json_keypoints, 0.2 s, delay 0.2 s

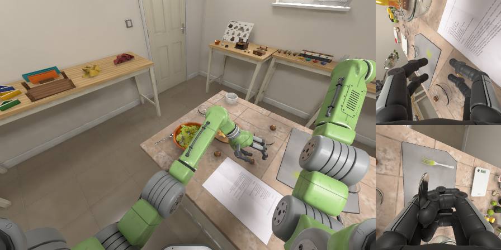R 541 -623 226, -1 -44 -90, -50 -77 39, 0, tips 21 27 116, 18 -11 77, -18 -15 81, -18 19 115. L 450 -290 135, -23 -71 -66, 19 63 -75, 42, tips 19 29 147, 18 -29 147, -18 -29 146, -18 29 147. Base. Head 0 45. Camera 122 -3 648, 71 0 -71, 0 -100 0
{"right": {"points": [542.1, -569.9, 333.1, 545.9, -615.5, 221.7, 535.9, -631.0, 229.5], "thumb": [20.5, 26.6, 115.8], "index": [18.4, -11.0, 76.8], "middle": [-18.4, -14.9, 81.1], "ring": [-18.4, 18.5, 115.1]}, "left": {"points": [478.1, -204.6, 214.6, 455.8, -270.7, 112.2, 444.2, -309.9, 158.7], "thumb": [18.9, 29.0, 146.9], "index": [18.4, -28.9, 146.6], "middle": [-18.4, -29.0, 146.4], "ring": [-18.4, 29.2, 147.0]}, "base": [0.0, 0.0, 0.000], "head": [0.000, 0.780]}

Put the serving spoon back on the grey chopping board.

{"right": {"points": [539.9, -570.2, 333.9, 544.0, -615.3, 222.4, 534.0, -630.8, 230.1], "thumb": [19.7, 32.3, 106.2], "index": [18.4, -14.3, 80.6], "middle": [-18.4, -17.4, 85.6], "ring": [-18.4, 25.6, 101.9]}, "left": {"points": [476.2, -204.7, 215.4, 454.3, -270.7, 112.7, 442.6, -310.1, 159.4], "index": [18.4, -29.1, 146.2], "middle": [-18.4, -29.6, 146.4], "ring": [-18.4, 29.1, 147.1]}, "base": [-1.3, 0.1, -0.001]}
